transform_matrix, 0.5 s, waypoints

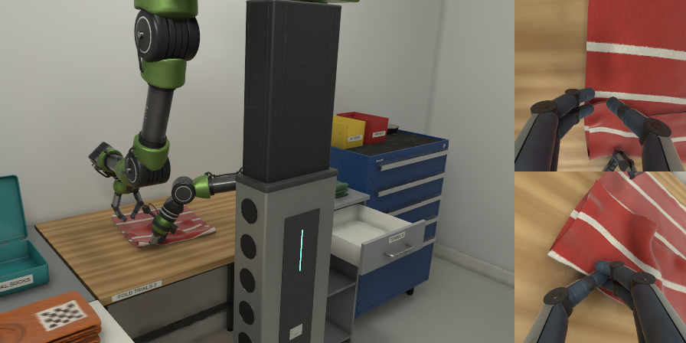R 381 103 820, 63 -12 -77, 35 -84 41, 0, tips 0 1 143, 12 2 146, -12 4 144. L 544 128 860, 0 0 -100, -18 -98 0, 15, tips 0 17 146, 12 -15 146, -12 -15 146. Base. Camera -925 799 1497, 73 -63 -28, -65 -76 3
right matrix: 0.692 0.348 0.632 0.381 0.529 -0.841 -0.116 0.103 0.491 0.415 -0.766 0.820; gripper: 0.000; thumb: 0.000 0.001 0.143; index: 0.012 0.002 0.146; middle: -0.012 0.004 0.144
left matrix: 0.984 -0.177 0.004 0.544 -0.177 -0.984 0.000 0.128 0.004 -0.001 -1.000 0.860; gripper: 0.015; thumb: 0.000 0.017 0.146; index: 0.012 -0.015 0.146; middle: -0.012 -0.015 0.146
base: 0.000 0.000 0.000

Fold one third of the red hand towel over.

right matrix: 0.732 0.335 0.593 0.378 0.479 -0.872 -0.100 0.098 0.483 0.357 -0.799 0.845; thumb: 0.000 0.017 0.133; index: 0.012 -0.013 0.137; middle: -0.012 -0.010 0.138
left matrix: 0.984 -0.178 0.000 0.532 -0.178 -0.984 -0.002 0.127 0.001 0.002 -1.000 0.860; gripper: 0.001; thumb: 0.000 0.009 0.146; index: 0.012 -0.009 0.146; middle: -0.012 -0.008 0.147
